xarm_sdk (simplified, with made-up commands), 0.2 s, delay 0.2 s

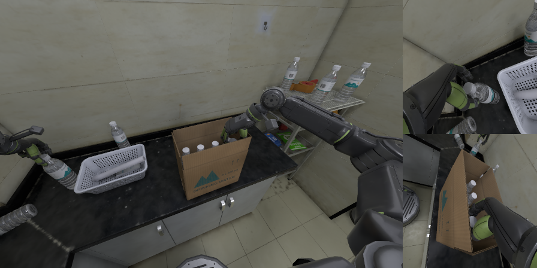R 463 -227 1050, -1 -7 -100, 36 93 -6, 19, tips 14 30 124, 24 61 124, 7 67 125, -10 43 56, -22 42 51. L 598 552 992, 0 -1 -100, -92 -40 0, 51, tips 15 -14 124, 24 -80 125, 6 -80 126, -10 -40 66, -22 -39 59. Base. Head -12 41. Camera 107 -17 1442, 74 -16 -65, -21 -98 0
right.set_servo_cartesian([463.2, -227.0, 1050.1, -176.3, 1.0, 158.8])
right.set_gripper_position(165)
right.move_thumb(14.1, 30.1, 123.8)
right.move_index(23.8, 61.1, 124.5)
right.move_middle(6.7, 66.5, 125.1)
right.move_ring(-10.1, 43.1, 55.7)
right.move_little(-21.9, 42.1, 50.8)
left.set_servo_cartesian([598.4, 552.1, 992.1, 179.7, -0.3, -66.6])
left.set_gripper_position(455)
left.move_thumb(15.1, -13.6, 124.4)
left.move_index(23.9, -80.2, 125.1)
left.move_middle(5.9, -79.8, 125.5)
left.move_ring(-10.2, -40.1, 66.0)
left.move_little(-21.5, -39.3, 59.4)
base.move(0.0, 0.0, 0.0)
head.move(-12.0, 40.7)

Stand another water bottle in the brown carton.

right.set_servo_cartesian([463.6, -231.2, 999.3, -176.2, 1.0, 158.8])
right.set_gripper_position(30)
right.move_thumb(17.1, 53.1, 115.8)
right.move_index(22.5, 54.7, 122.4)
right.move_middle(5.0, 49.5, 117.4)
right.move_ring(-10.2, 43.4, 55.5)
right.move_little(-21.6, 42.1, 50.8)
left.set_servo_cartesian([598.3, 552.1, 992.2, 179.7, -0.4, -66.6])
left.move_thumb(15.1, -13.7, 124.4)
left.move_index(23.9, -80.4, 125.1)
left.move_middle(5.9, -79.9, 125.5)
left.move_ring(-10.2, -40.2, 65.5)
left.move_little(-20.9, -39.5, 58.7)
base.move(0.0, -0.2, 0.0)
